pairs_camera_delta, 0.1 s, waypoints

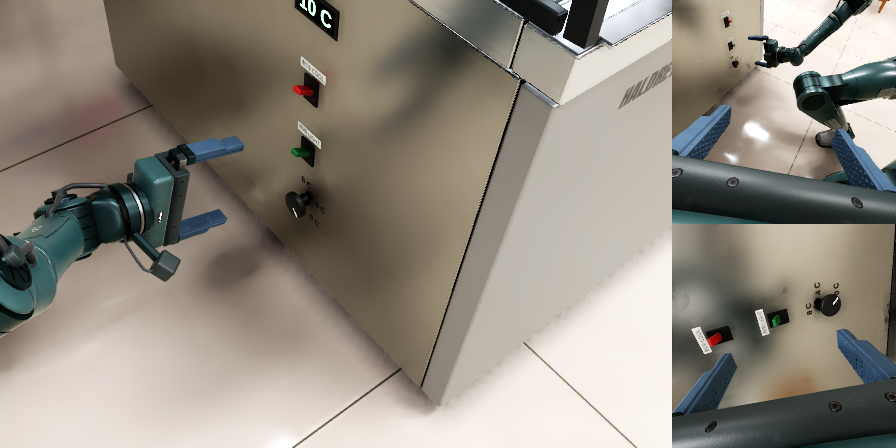R -144 -52 967, 73 -27 63, -27 74 62, 110. L -676 -362 819, 71 68 15, -52 67 -53, 110. Camera 1036, 7 -64 -77

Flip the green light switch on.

done
